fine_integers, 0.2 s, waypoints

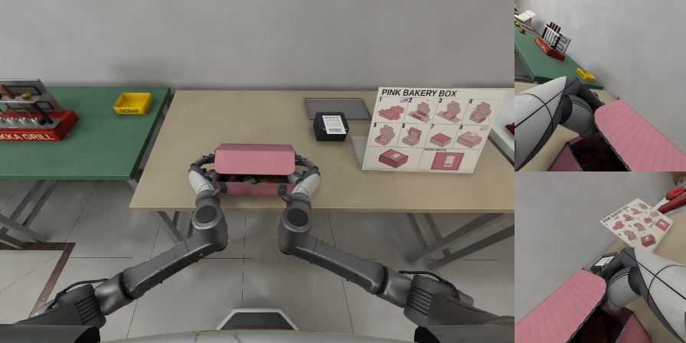R 585 -114 137, 88 35 -32, 41 -90 14, 7, tips 17 42 133, 28 69 139, 7 62 136, -11 46 60. L 595 130 136, 87 -38 -31, -44 -89 -14, 1, tips 17 -44 134, 26 -63 137, 7 -59 136, -11 -47 60. Base. Head 0 52. Camera 129 0 679, 62 0 -79, 0 -100 0
58513,-11394,13669,-23641,-6357,-17473,720,1730,4217,13260,2756,6917,13870,655,6196,13553,-1080,4626,5997,59466,13045,13626,23309,-6753,17378,131,1748,-4391,13376,2613,-6335,13669,746,-5950,13644,-1076,-4667,6024,0,0,0,-5,9058

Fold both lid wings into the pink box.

57301,-11450,13620,-23637,-6439,-17405,1513,1689,3908,13295,2606,7123,13769,607,6533,13545,-1080,4576,6197,59455,13025,13421,23292,-6874,17259,0,1854,-5559,12946,2415,-5460,13403,663,-5207,13313,-1075,-4607,6034,-3,2,-1,-8,9058
